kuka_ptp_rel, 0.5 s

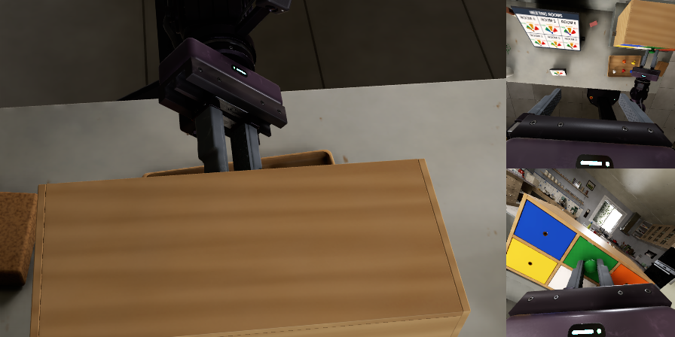R joints -1 -7 -32 83 33 8 137, 601 -20 211, 100 0 0, 0 -77 64, 24. L joints 144 34 -132 92 -84 41 134, 499 247 483, 0 0 -100, 0 -100 0, 110. Torso joints 861. Camera 1000 -68 754, -60 10 -79, 11 99 4

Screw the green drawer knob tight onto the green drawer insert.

R: PTP_REL {A1 -0.42, A2 -0.31, A3 0.80, A4 0.29, A5 -1.17, A6 0.30, A7 12.47}
R: GRIP(20.7)
